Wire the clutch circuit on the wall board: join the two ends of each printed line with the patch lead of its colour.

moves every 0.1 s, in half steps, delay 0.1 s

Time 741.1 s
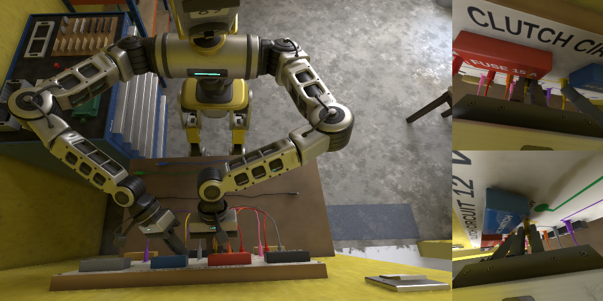C568 R472660240557546432436577498012e388614321 L493660240502571430400500497013e556610307

L509502473
R492502471497506500500
hold
hold
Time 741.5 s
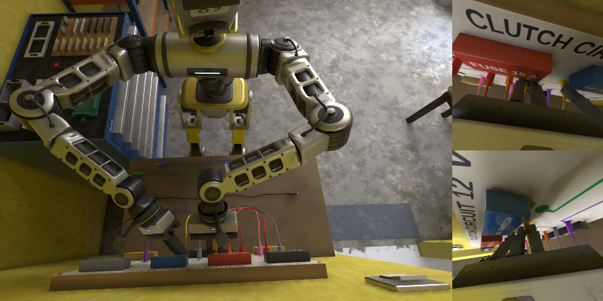C568 R472660240557546432436577498012e389614321 L492660240502571429400500497012e556610307

hold
hold
R495502486498504501500 L506500488497498500500
R498500501498502501500 L501500502500498500500
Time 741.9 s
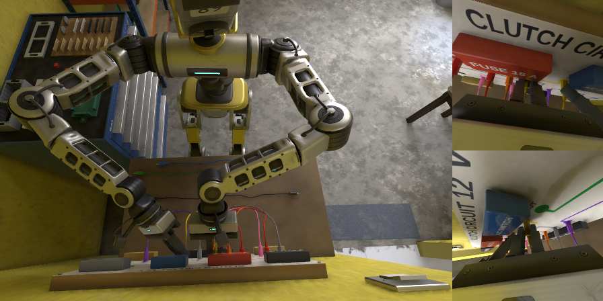C568 R472660240557545432436577498012e389614321 L492660240502571429400500497012e556610307

R500500503 L501500504
hold
hold
R500500503500500500510 L500500503500500500510
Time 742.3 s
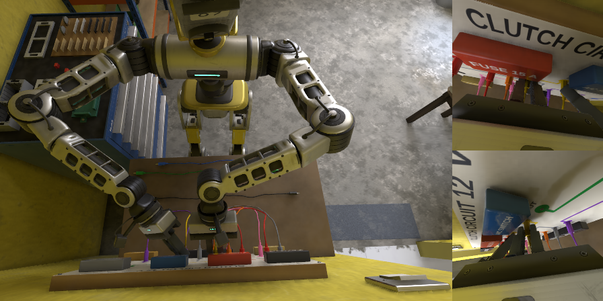C568 R472660240557545431436577497012e387615321 L492660240503570429400500496012e556609307

hold
R498498504 L499498506500500500504
R495496506e498486507 L501492507
R485494517501502502500e487486515 L504486522500498500500
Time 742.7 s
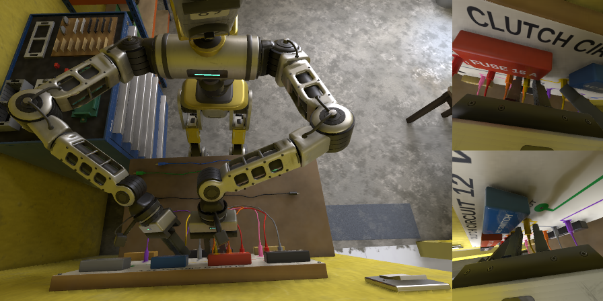C568 R472660241557545431436577497022e387615322 L492660240502570429400500496021e556609307

R474492535501506504500e470498526 L509480541500494500500
R463500547501512507500e463506531 L521486557500488500500
R454518548500520513500e466512529 L537502567500482500500
R452532542501526517500e475518520 L550516568500476500500
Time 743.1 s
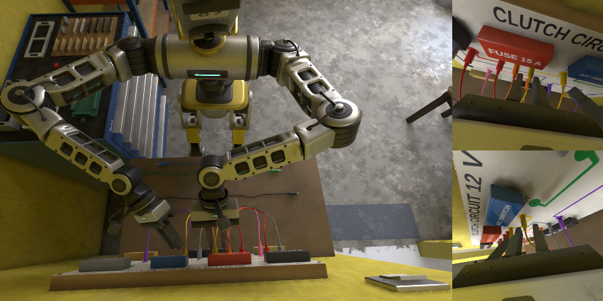C568 R467659247552547429433575501022e381614327 L495656248506570429400500492021e559606309

R453542537503528520500 L556526563501472502500
R453546531505530519500 L560534557501470502500
R453548531505530519500 L563540555502470499500
R453550534506530521500 L563544552502470499500
